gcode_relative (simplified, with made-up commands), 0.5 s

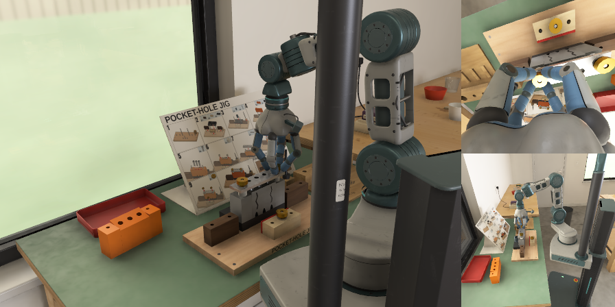R 443 24 139, 0 0 -100, 61 79 0, 24, tips 0 -18 156, 22 0 158, 0 24 159, -19 0 157. Base. Camera -546 454 609, 89 -27 -37, -31 -95 -4

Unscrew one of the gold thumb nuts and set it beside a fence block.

G91 G1 X0.5 Y-0.1 Z0.1 A0.0 B0.0 C62.2 S8.6
M100 (middle) 0.0 0.3 -1.2
M100 (base) 0.1 0.0 0.1
